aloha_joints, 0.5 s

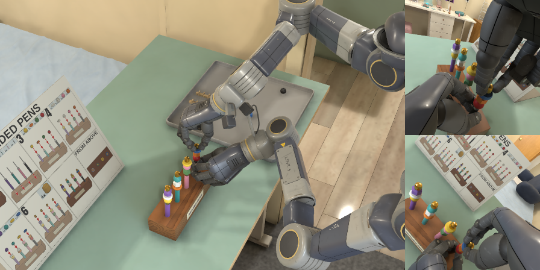R joints 40 87 -92 105 52 -76 73, 520 -127 156, 0 0 -100, 100 -5 0, 7, tips 15 36 125, 23 54 125, 6 61 126, -9 41 61, -22 40 55. L joints -26 41 -56 70 -30 -97 154, 522 -128 86, 74 -35 -58, -43 -90 0, 5, tips 14 -36 124, 21 -55 125, 4 -58 125, -12 -52 122, -27 -52 109. Torso joints 628. Base. Camera 393 808 1111, 9 -71 -70, -99 -12 0
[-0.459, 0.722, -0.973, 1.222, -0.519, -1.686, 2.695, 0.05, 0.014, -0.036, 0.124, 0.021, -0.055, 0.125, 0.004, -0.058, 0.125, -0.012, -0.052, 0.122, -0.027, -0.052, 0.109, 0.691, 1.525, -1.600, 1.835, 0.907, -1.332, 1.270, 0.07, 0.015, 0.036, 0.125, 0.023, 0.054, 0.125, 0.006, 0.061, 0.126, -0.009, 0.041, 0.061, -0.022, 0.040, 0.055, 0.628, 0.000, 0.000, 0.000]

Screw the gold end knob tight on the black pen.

[-0.456, 0.725, -0.980, 1.226, -0.515, -1.691, 2.698, 0.00, 0.016, -0.054, 0.118, 0.020, -0.046, 0.121, 0.005, -0.050, 0.122, -0.012, -0.052, 0.122, -0.027, -0.052, 0.109, 0.302, 1.620, -1.683, 1.507, 1.118, -1.871, 2.197, 0.07, 0.015, 0.035, 0.125, 0.023, 0.055, 0.125, 0.006, 0.062, 0.126, -0.010, 0.041, 0.061, -0.021, 0.040, 0.055, 0.627, 0.000, 0.000, 0.000]
